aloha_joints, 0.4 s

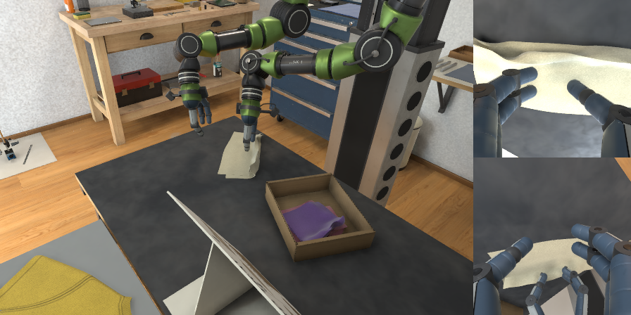R joints 6 -2 89 33 -78 125, 437 -200 87, -25 3 -97, -64 -76 14, 44, tips 0 -31 146, 12 30 147, -12 30 147. L joints -62 9 69 -35 -92 -64, 325 -108 41, -1 -6 -100, 64 77 -5, 34, tips 0 26 146, 12 -25 147, -12 -25 147. Torso joints 820. Base. Camera 826 645 617, -43 -70 -58, -86 51 1
[-1.074, 0.149, 1.209, -0.608, -1.597, -1.121, 0.27, 0.000, 0.026, 0.146, 0.012, -0.025, 0.147, -0.012, -0.025, 0.147, 0.104, -0.029, 1.556, 0.571, -1.365, 2.179, 0.35, 0.000, -0.031, 0.146, 0.012, 0.030, 0.147, -0.012, 0.030, 0.147, 0.820, 0.000, 0.000, 0.000]

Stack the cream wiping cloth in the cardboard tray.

[-1.077, 0.161, 1.153, -0.626, -1.570, -1.094, 0.27, 0.000, 0.026, 0.146, 0.012, -0.024, 0.147, -0.012, -0.025, 0.147, 0.104, -0.029, 1.556, 0.571, -1.365, 2.179, 0.35, 0.000, -0.031, 0.146, 0.012, 0.030, 0.147, -0.012, 0.030, 0.147, 0.820, 0.000, 0.000, 0.000]
